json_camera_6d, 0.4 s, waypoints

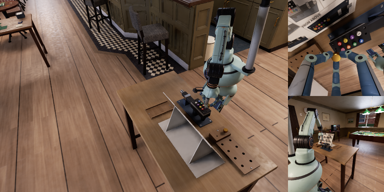R 388 53 1143, 7 74 67, 56 -58 59, 21, tips 0 -18 146, 16 10 146, -16 9 146. Base. Camera 1003, -8 -74 -67
{"arm": {"position": [0.388, 0.053, 1.143], "rotation": [-0.827, -0.330, 0.455, 0.558, -0.583, 0.590], "gripper": 0.021, "thumb": [0.000, -0.018, 0.146], "index": [0.016, 0.010, 0.146], "middle": [-0.016, 0.009, 0.146]}, "base": [0.000, 0.000, 0.000]}

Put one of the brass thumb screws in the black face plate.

{"arm": {"position": [0.388, 0.061, 1.148], "rotation": [-0.827, -0.331, 0.455, 0.558, -0.583, 0.590], "gripper": 0.006, "thumb": [0.000, -0.007, 0.141], "index": [0.003, 0.002, 0.139], "middle": [-0.004, 0.002, 0.140]}, "base": [0.000, 0.000, 0.000]}
